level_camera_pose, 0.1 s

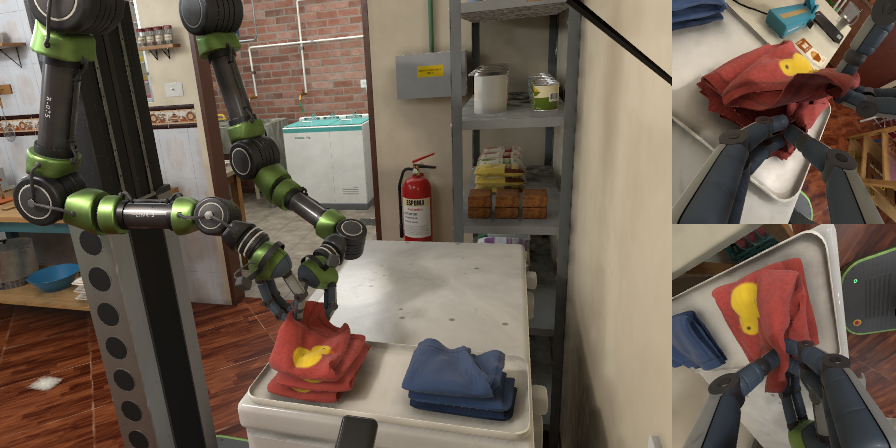R -124 469 918, 29 96 0, -83 25 50, 0, tips 0 -10 146, 12 5 148, -12 6 147. L -90 523 976, -11 62 -78, -90 -39 -19, 0, tips 0 8 146, 12 -4 147, -12 -3 148. Base. Camera 598, -3 30 95, 100 9 0
R469617480529596500417525550000t500500500i500500500m500500500 L477631494489562422410461481000t500500500i500500500m500500500 B500500500

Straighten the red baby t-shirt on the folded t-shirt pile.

Rt500513495i500490495m500491496 L478630494489562422410461481007t500510499i500488499m500487499
